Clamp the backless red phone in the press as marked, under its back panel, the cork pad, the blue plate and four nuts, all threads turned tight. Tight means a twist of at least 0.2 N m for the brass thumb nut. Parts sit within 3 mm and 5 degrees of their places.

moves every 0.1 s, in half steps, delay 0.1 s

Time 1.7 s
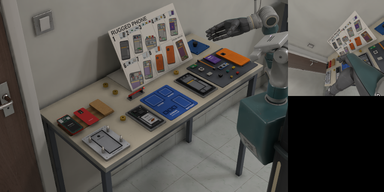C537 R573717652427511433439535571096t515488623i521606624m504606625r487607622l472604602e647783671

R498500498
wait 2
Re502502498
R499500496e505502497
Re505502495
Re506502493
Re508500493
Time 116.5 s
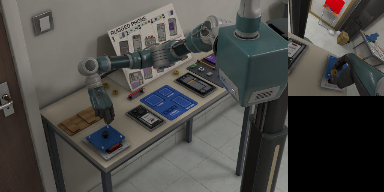C537 R456777590500600500549500413018t515529624i524562625m506563625r490543556l478542551e515736639

R504520501
R502516498
R503512497
R502508498
R504506499
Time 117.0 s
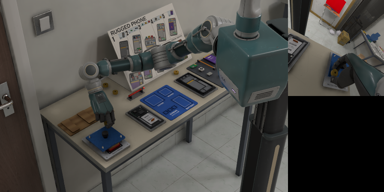C537 R455782590500600499550500413018t515529624i524562625m506563625r490543556l478542551e515738639

hold
R502500498
Rt502511497
R502500498
hold
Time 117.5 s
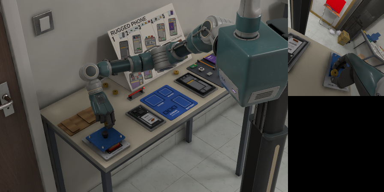C537 R456783590500600499550500413018t515529624i524562625m506563625r490543556l478542551e516738639

hold
hold
R502498498500510500500
R502500498500524500500
R502500498502554500500
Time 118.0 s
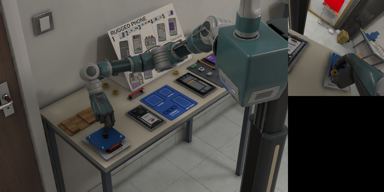C537 R455783590500600499543499410018t515529624i524562625m506563625r490543556l478542551e517739640

R502500500502580500500
R502500500500592502500
R502500500500594502500
R502498500502596502500e574522518
R502498500502596502500
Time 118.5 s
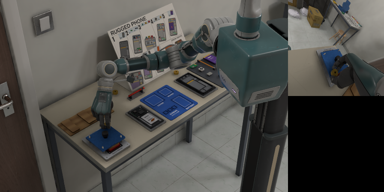C537 R456783590500600500473500404018t515529624i524562625m506563625r490543556l478542551e531742647

R502498500502594502500
R502498500500594502500t501510498i498493498e557546466
R502498500500596502500
R502498500502590500500t500508498i498494498m500494498
R502494502502558500500t500507498i499494498m500495498
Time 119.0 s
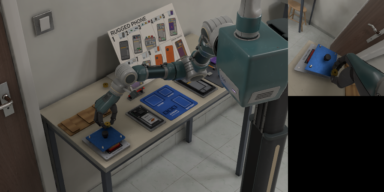C537 R456783590500600499409499458018t516530624i524563626m506563625r490543556l478542551e548753641

R502490502t500508498m500494498
R502490502t500510498i499493498
R502490500t500510497m500493497
R502490500
Ri498492497
hold
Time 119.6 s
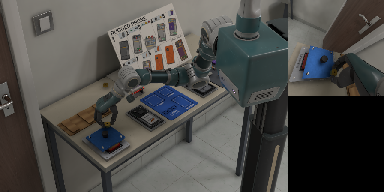C537 R456783590500600500403500475018t516530624i524563626m507564626r490543556l478542551e550757634

hold
R502494500500504500500t500505499i499496499m500496499
R502496502500508500500t500500501i501500500m500499500
R502496502502516500500t500499500i500501500m500501500
R502496500502524500500t500498500i500501500m500502500
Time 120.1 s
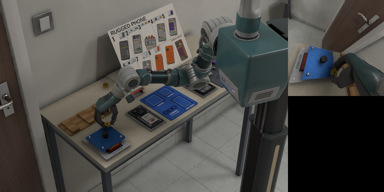C537 R456783590500600500402500478020t516529624i524564626m507564626r490543556l478542551e550758633

R502498498502528500500t500498500i499501500m500503500
R502498498500530500500t500497500i500502500m500503500
R500498498500524500500t500496499i500506499m500505499r500498504l501498502
R500498498500516500500t500496500i500505499r500499503l500499503
R502500498502510500500i500502499r500498507l501498506
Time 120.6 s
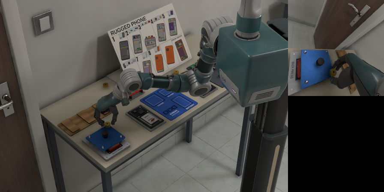C537 R455782590500600500400500502027t516526624i524568626m507568626r490543556l478542551e551761626

Rm499501500r500499504l500500504
Ri500499500m499500500r500500504l500499502
Rr500500502l500500502
Rr500500502
Rr500500502
R500500498r500500502l500500501
R491502496r500499501l500500501
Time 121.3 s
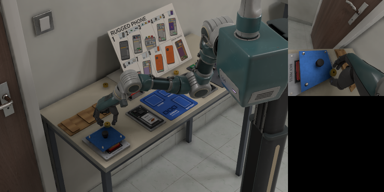C537 R455783590500600501400500506032t515523625i524570625m506571625r490541564l478540558e550762624

R481504492r500499501
R483504484
R488500481l501499501
R485498484t500506499
R480498489t501507499
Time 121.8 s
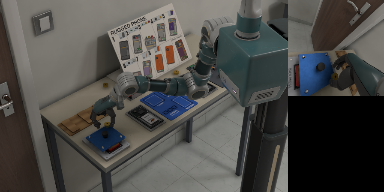C537 R452783588500600501400500506037t514518625i524570625m506571625r490540566l478540559e547762622

R478498499t500509499
R478498507t499510498
R484498517t498510498
R493500523t496508498
R502498527t494506499
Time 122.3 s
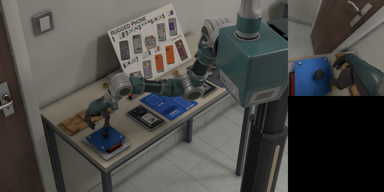C537 R447783587500600500400500506032t520524624i524570625m506571625r490540566l479539560e543762620

R510498527t492501500
R518500518t492496501
R525502510t493492502
R529502500t495489502
R528502492t498486503
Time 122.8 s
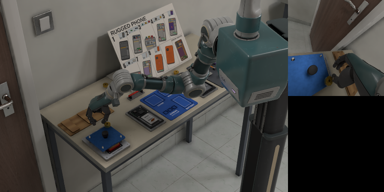C537 R448783592500600501400500506020t513535622i524570625m506571625r490540566l479539560e546761624

R522502482t501484503
R516502475t505485503
R506500473t508490502
R495500474t509497501
R485500482t506501500
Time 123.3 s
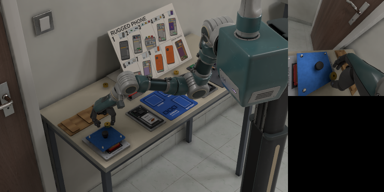C537 R452783589500600501400500506039t511516625i524570625m506571625r490540566l479539560e548762622

R482500490t504504500
R482498500t501506499
R484498509t499507499
R488498516t498508499
R491498521t495509499
